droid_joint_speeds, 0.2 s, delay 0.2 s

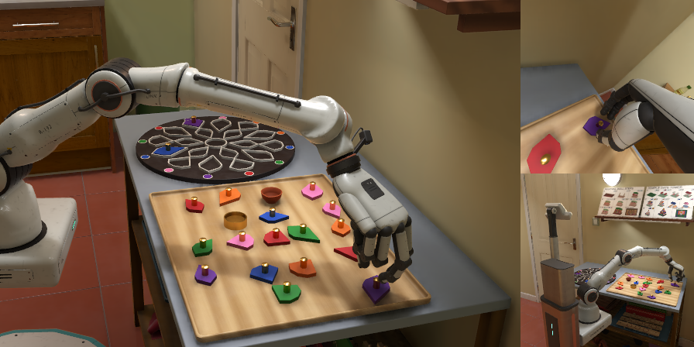R joints 18 49 50 -40 59 27, 834 -304 63, 0 0 -100, 64 -77 0, 34, tips 21 39 177, 34 94 178, 9 94 178, -14 57 94, -30 55 84. Torso joints 359. Base. Camera 508 -1400 789, 8 90 -43, 100 -8 2

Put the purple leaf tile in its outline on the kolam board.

[-0.01, 0.06, 0.01, -0.01, -0.07, 0.07, 0.83, 0.000, 0.012, 0.000, 0.000, -0.010, 0.000, 0.000, -0.015, -0.003, 0.000, 0.000, 0.000, 0.000, 0.000, 0.000, 0.000, 0.000, 0.000, 0.00]
